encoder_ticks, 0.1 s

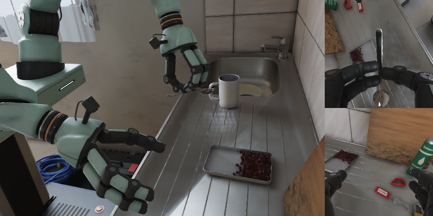R joints 11 36 -2 134 151 63 -132, 686 -259 140, 88 11 -46, 17 -98 10, 136, tips 0 -80 177, 15 78 178, -15 78 178. L joints -26 40 -19 100 16 29 -44, 698 33 164, 28 -35 -89, -84 37 -41, 0, tips 0 13 159, 15 -8 160, -15 -8 160. Torso joints 541. Camera 865 -605 469, -32 82 -47, 94 31 -11
2175,2456,2023,3575,3771,2763,541,136,0,-80,177,15,78,178,-15,78,178,1748,2508,1828,3188,2231,2376,1553,0,0,13,159,15,-8,160,-15,-8,160,541

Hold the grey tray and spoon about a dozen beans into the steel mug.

2126,2521,2038,3559,3804,2846,493,136,0,-80,177,15,78,178,-15,78,178,1798,2471,1852,3228,2291,2319,1565,0,0,11,158,15,-7,160,-15,-5,158,541
